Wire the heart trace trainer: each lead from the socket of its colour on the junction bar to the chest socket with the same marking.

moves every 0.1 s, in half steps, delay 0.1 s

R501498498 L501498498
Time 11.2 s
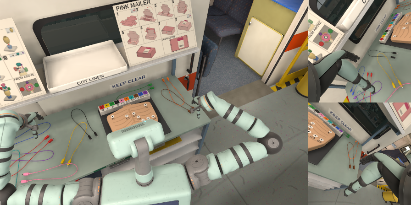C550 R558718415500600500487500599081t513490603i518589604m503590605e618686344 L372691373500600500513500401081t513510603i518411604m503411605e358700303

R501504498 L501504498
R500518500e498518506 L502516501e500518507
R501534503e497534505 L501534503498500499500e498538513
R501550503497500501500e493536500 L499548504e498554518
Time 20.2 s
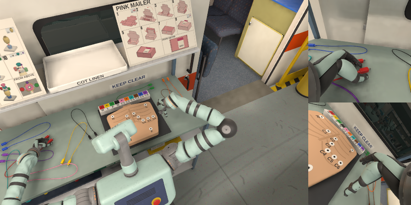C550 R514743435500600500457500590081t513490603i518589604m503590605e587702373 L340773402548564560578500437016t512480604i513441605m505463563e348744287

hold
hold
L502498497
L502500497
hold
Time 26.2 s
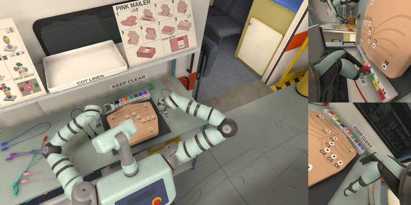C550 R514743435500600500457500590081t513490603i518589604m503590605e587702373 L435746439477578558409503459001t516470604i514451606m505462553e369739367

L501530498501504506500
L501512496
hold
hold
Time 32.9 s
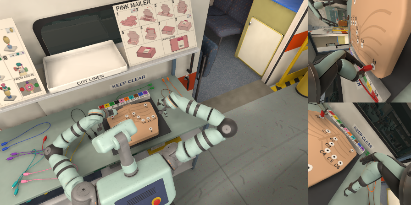C550 R514743435500600500457500590081t513490603i518589604m503590605e587702372 L435753439471575559408495462004t510469602i513444606m505462552e369745368

Lt503508502m500500506
Li500502500m500499506
Lt501502501m500500504
Lm500500502
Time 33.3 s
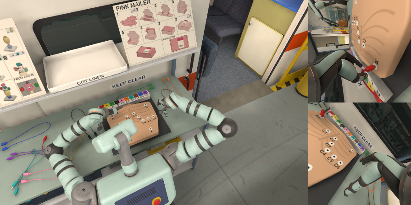C550 R514743435500600500457500590081t513490603i518589604m503590605e587702372 L435753439471575559408495462012t513478604i513443606m505462559e370744368

Lt500495500i500506499m500501503
Li500506500
Lt500495500i500506500
Lt500496500i500505500
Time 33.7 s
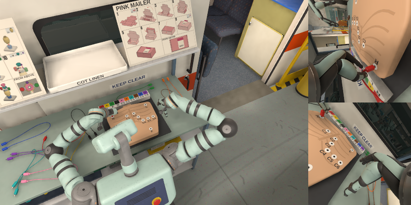C550 R514743435500600500457500590081t513490603i518589604m503590605e587702372 L435753439471575559408495462006t513474604i513448606m505464562e370744368

Lt500496500i501506500
Lt500495500i501506500
Lt500495500i501506500
Lt500495500i501506499
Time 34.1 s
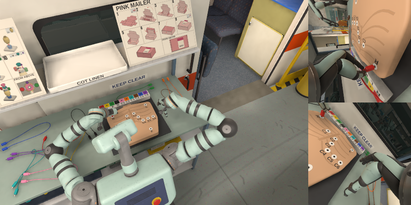C550 R514743435500600500457500590081t513490603i518589604m503590605e587702372 L435753439471575559408495462000t512470605i514454606m505464562e370744368

Lt501493498i501509497
Lt502485494i503517493m500500498
Lt503477490i504523489m500500497
Lt503477490i505523489
Lt504476490i505524488m500500497
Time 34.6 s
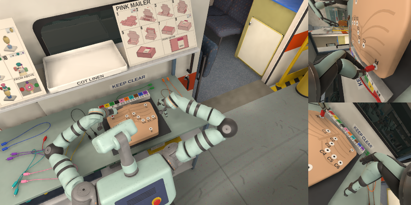C550 R514743435500600500457500590081t513490603i518589604m503590605e587702373 L435753439471575559408495462000t512468605i514456606m505463560e370744368

Lt504476489i505525487m500500497
L498498496i505524488
L499500494m500500497
L499502494t504476490
L499504494
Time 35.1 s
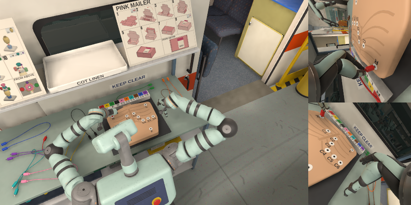C550 R514743435500600500457500590081t513490603i518589604m503590605e587702373 L435753438471575560408495462000t512468605i514457606m505463556e369744368

L498506496m500500498
L497508498
L494512498
L494514498
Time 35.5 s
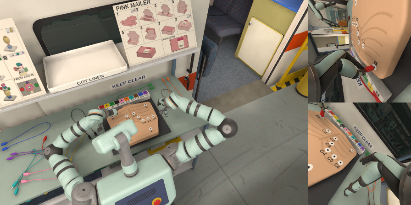C550 R514743435500600500457500590081t513490603i518589604m503590605e587702373 L435753438471575560408495462000t512469605i514456606m505463554e369744367

Lm500499499
L494512501
hold
L497512501
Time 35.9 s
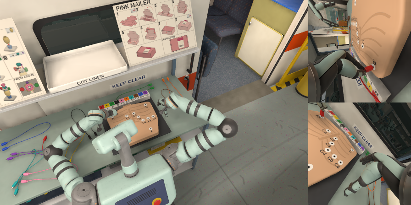C550 R514743435500600500457500590081t513490603i518589604m503590605e587702373 L434753437472575560408495462000t510468605i514457605m505462553e368745367

L500508500t502480491i504522489
L501508503
L499508504
L497508505
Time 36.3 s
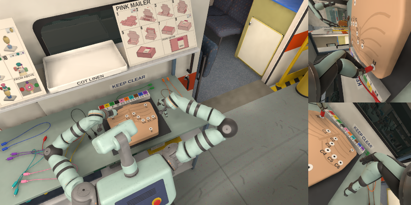C550 R514743435500600500457500590081t513490603i518589604m503590605e587702373 L435754438471575560408495462000t512465604i514458605m505462553e369745367

L496508502
L496508499t502482492i504520490
hold
Lt503480491i505522489
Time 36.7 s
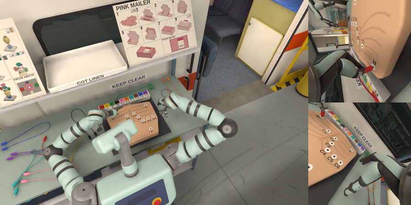C550 R514743435500600500457500590081t513490603i518589604m503590605e587702373 L435754438472575560408495462000t512465604i514457605m505462553e369745367

L497508501i505523488
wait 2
L498504503
L498502503
L498502503
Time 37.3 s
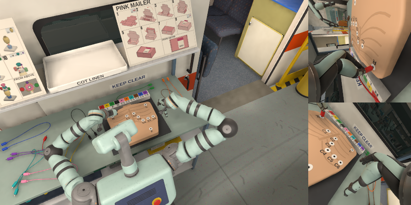C550 R514743435500600500457500590081t513490603i518589604m503590605e587702373 L435754438472575560408495462000t513465604i514457605m505462553e369745367

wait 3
L497504501
L497506501
L497508501
L494512501
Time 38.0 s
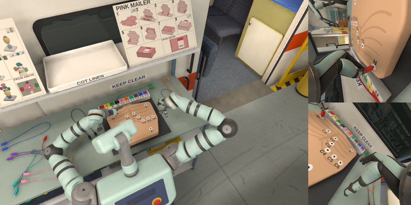C550 R514743435500600500457500590081t513490603i518589604m503590605e587702373 L435754438471575560408495462000t513465604i514457605m505462553e369744368

L494514501
L493518500
L493520500
L492520502
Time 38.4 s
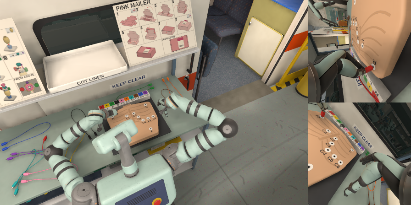C550 R515743435500600500457500590081t513490603i518589604m503590605e587702373 L434754438472575560408495462000t512465604i514457605m505462553e369745367

hold
L493514503
hold
L495514504
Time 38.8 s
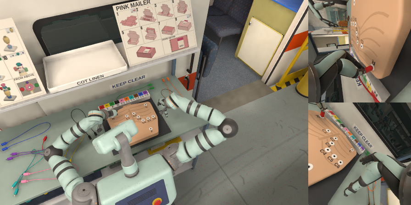C550 R515743435500600500457500590081t513490603i518589604m503590605e587702373 L435754438472575560408495462000t512465604i514457605m505462553e368746367

L496514507
L493514507
L491514506
hold
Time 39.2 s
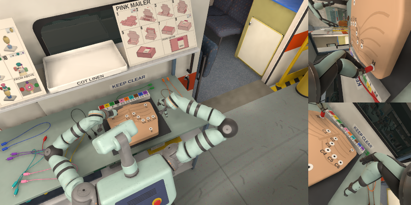C550 R515743435500600500457500590081t513490603i518589604m503590605e587702373 L435754438472575560408495462000t513465604i514457605m505462553e369745367

L492514504
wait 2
L492504504t502483492i504520490
L492496504t501495497i501506497m500501504
L493494503t500510500i499490500m500500505
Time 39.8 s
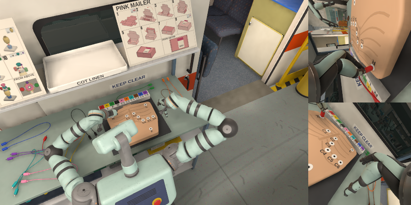C550 R514743435500600500457500590081t513490603i518589604m503590605e587702373 L435754438472575560407495462000t513465604i514457606m505462553e368745367

L496492499t500516501i499484500m500502507
L501484488t499518501i499483499m500500506
L510470471t499511500i499487499
L520436453500498500500t500504500i500496500m500500502
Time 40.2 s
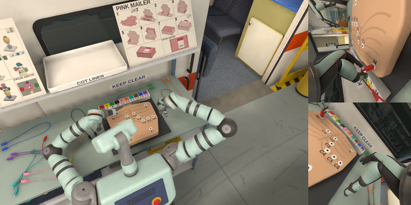C550 R514743435500600500457500590081t513490603i518589604m503590605e587702373 L434752437471575559408495462014t513479605i513442605m505464561e368743367

L521410444499494497500m500500501
L506420451498478492500i500502501
L482444466495462487500t500499500
L459470482495452482500
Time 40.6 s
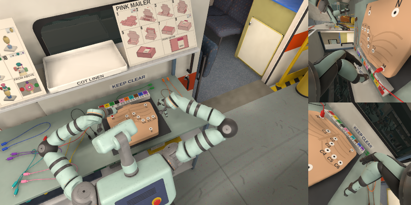C550 R514743435500600500457500590081t513490603i518589604m503590605e587702372 L436735426467578553415499448017t513481604i513440606m505464562e368726364

L443486491497450479500
L433492491498450477500
L424494487498450477500
L417494483501450477500
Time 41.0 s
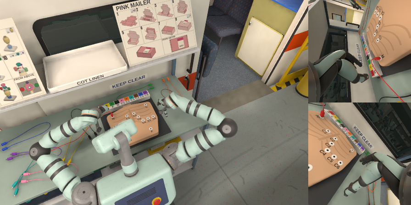C550 R514743435500600500457500590081t513490603i518589604m503590605e587702373 L421733424463585538441510420016t513481604i513440606m505464562e362721356

L413494482504450476500
L408494479505450475500
L403496476508452474500
L400496473509452472500
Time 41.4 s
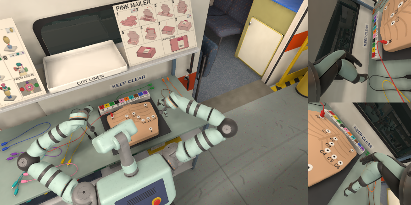C550 R514743435500600500457500590081t513490603i518589604m503590605e587702373 L401733419468590529478522405016t513481604i513440606m505464562e354721341

L399496471509454472500
L399496468512454472500
L399498468512454472500
L400498466513456470500
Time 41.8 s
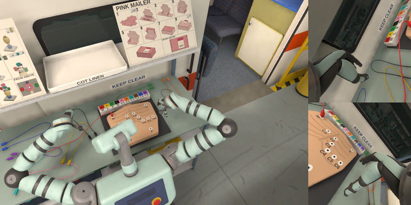C550 R514743435500600500457500590081t513490603i518589604m503590605e587702373 L379733413479594527518531406016t513481604i513440606m505464562e349722323

L401498465515456471500
L405498462515456471500
L409500463516458470500
L414504464518458469500
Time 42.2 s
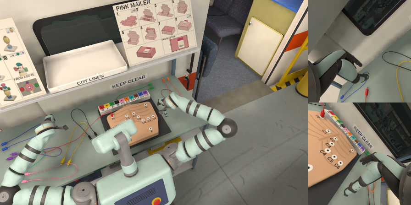C550 R514743435500600500457500590081t513490603i518589604m503590605e587702373 L361733406490594532550533420016t513481604i513440606m505464562e348723310

L416508463518458469500
L424516463520460467500
L430524465520460467500
L437536465521460468500
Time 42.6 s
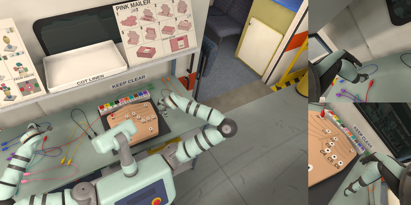C550 R514743435500600500457500590081t513490603i518589604m503590605e587702373 L344736399501590544579526444016t513481604i513440606m505464562e350721295

L446550466521462468500
L456570468522462467500
L464586475521464468500
L477588492518470473500
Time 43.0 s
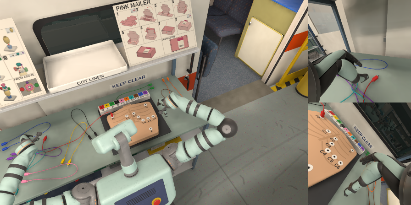C550 R514743435500600500457500590081t513490603i518589604m503590605e587702373 L331752392508578562597509476016t513481604i513441606m505464562e355718284

L487580508513478480500
L497556512508488488500
L501530510503494495500
hold
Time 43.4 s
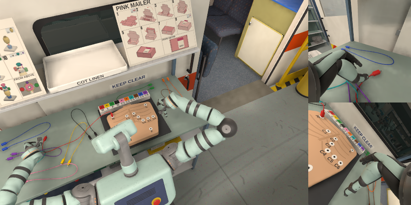C550 R514743435500600500457500590081t513490603i518589604m503590605e587702373 L329765394509573568599500487016t513481604i513441606m505464562e353720287

hold
L501496498
hold
hold
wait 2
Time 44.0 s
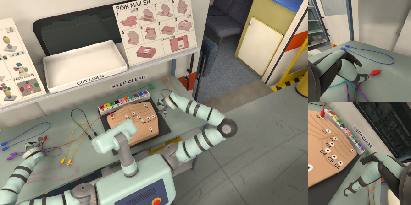C550 R514743435500600500457500590081t513490603i518589604m503590605e587702373 L329765394508573568599500488016t513481604i513441606m505464562e353721288

hold
L503496499
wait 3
L505510513
L507524529
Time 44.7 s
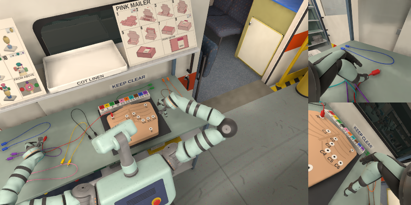C550 R514743435500600500457500590081t513490603i518589604m503590605e587702373 L330765395508573568599500488016t513481604i513441606m505464562e352721288

L508530539
L506530541
L506520531
L506508516500500500500
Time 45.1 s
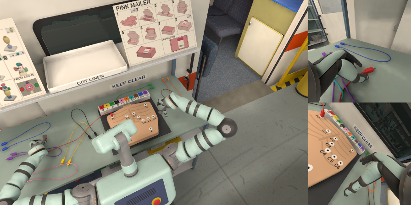C550 R514743435500600500457500590081t513490603i518589604m503590605e587702373 L331772402508573568599500488016t513481604i513441606m505464562e348727296

L504500505
hold
hold
hold
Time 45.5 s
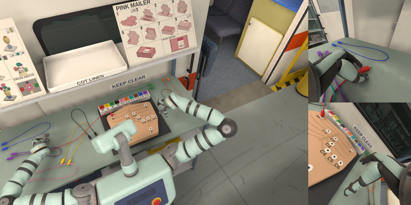C550 R514743435500600500457500590081t513490603i518589604m503590605e587702373 L331773405508573568599500488016t513481604i513441606m505464562e347729299

Lt500496500i500506500
hold
Lt500496500i500506500
Lt500496500i501507500
Lt500496500i501506500
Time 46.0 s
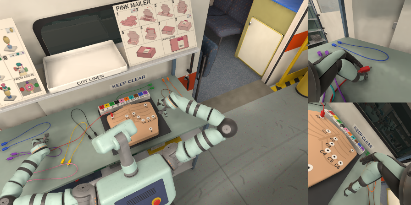C550 R514743435500600500457500590081t513490603i518589604m503590605e587702373 L331773405509573568599500488009t513477604i513446606m505464562e348729299

Li501507500
Lt500496500i501507499
Lt500497499i500505498
Lt501488496i502513495m500500498
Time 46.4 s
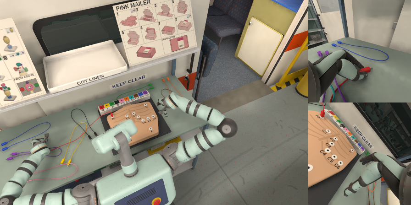C550 R514743435500600500457500590081t513490603i518589604m503590605e587702373 L331773405508573568599500488004t513474605i514452606m505464562e348729299

Lt502480492i503519491m500500497
Lt502477491i504521490
Li504522489m500500497
Lm500500497
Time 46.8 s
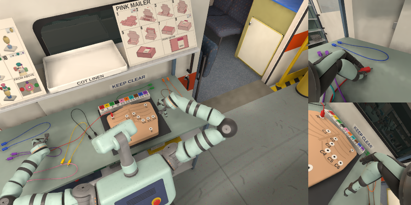C550 R514743435500600500457500590081t513490603i518589604m503590605e587702373 L331773405508573568599500488002t512472604i514453605m506463559e348729299

hold
Lm500500497
L501484498499502502500
L501460498
L504426501497506508500m500500498
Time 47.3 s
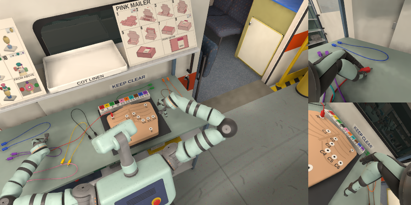C550 R514743435500600500457500590081t513490603i518589604m503590605e587702373 L331772405509574567599500487002t512472604i513453605m506463555e348728298

L509394504493514517500
L519386511489524527500
L533396520487530534500t503478491m500499499
L546418529484534538500
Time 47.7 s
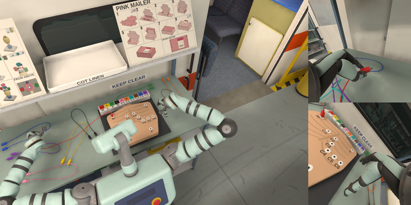C550 R514743435500600500457500590081t513490603i518589604m503590605e587702373 L334750407506579562596514474002t512472604i513453605m506463554e348725299

L558440536484534538500e493502546
L567460543486534539500e495498557
L579474548486534539500e496504567
L588482552486534539500
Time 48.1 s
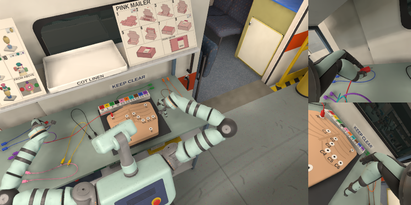C550 R514743435500600500457500590081t513490603i518589604m503590605e587702373 L345740414497585552581533451002t512472604i513453605m506462553e347725307

L593490555486536539500
L598492559484536538500
L601496561484534538500
L603496562484534538500
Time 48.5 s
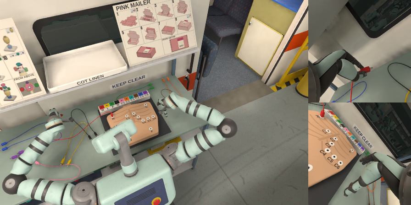C550 R514743435500600500457500590081t513490603i518589604m503590605e587702373 L364738426484588544553545428002t512472604i513453605m506462553e348727325

L603498562486534539500
L602498559486534539500e542494591
L597498556485536536500
L592498553484536538500
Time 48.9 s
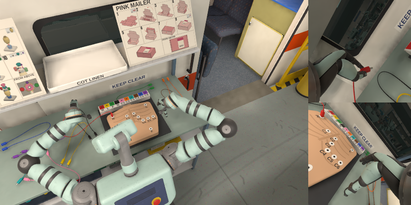C550 R514743435500600500457500590081t513490603i518589604m503590605e587702372 L386738440469587539519546413002t512472604i513453605m506462553e356726347

L587502549486534539500
L578504545487534537500
L568506539485536536500
L555508530484536538500t504478491m500500499
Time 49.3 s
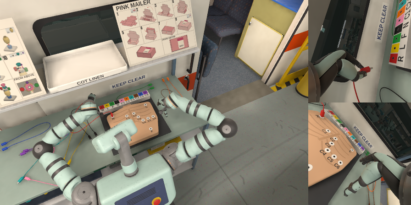C550 R514744435500600500457500590081t513490603i518589604m503590605e587702372 L405739452454580539483535408002t512472604i513453605m506462553e367725363

L543512522486534539500
L532526514487530534500
L519548508489524527500
L506552502494516516500e500524507
